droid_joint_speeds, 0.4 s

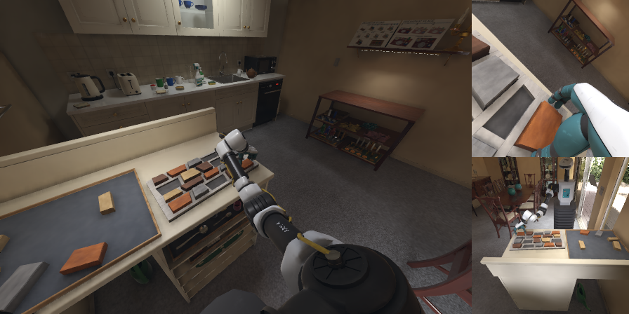R joints 44 21 63 -18 -90 64, 560 -514 920, 0 0 -100, 20 -98 0, 81, tips 14 -1 125, 23 96 125, 6 94 125, -10 43 56, -22 42 51. Torso joints 348. Base. Head -38 36. Camera 79 -59 1463, 62 -49 -61, -61 -79 2

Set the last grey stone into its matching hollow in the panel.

[0.08, 0.04, 0.14, 0.06, -0.09, -0.38, 0.24, 0.002, 0.012, 0.000, 0.002, -0.017, 0.000, 0.000, -0.012, 0.000, 0.001, -0.006, 0.025, 0.001, -0.007, 0.022, 0.000, 0.000, 0.000, 0.000, 0.00, 0.00]
